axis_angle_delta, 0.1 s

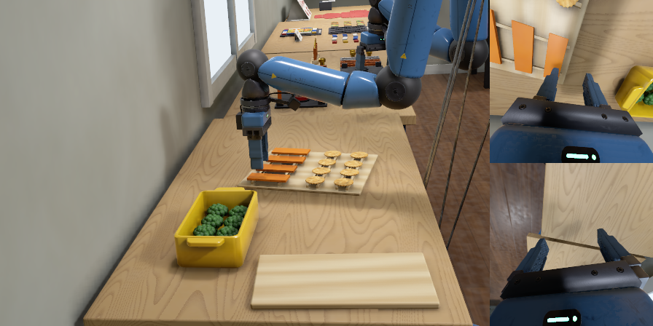R 332 -345 160, 11 -6 -99, 72 70 4, 94. L 455 261 78, 0 0 -100, -20 98 1, 48. Base. Camera -137 1526 568, 42 -84 -33, -90 -42 -7

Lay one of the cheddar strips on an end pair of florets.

right position: 0.0 0.0 0.0
left position: 0.0 -3.1 -1.0; rotation: -0.07 0.01 -1.00 5.2
base: 0.0 0.0 0.0
